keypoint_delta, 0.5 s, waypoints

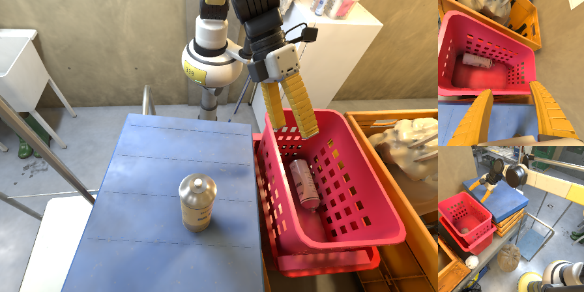R 193 339 297, 46 74 -49, 25 -63 -74, 81. Camera 836, 8 81 58, 99 -10 0

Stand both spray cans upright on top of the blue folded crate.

R575512499446511504508534535
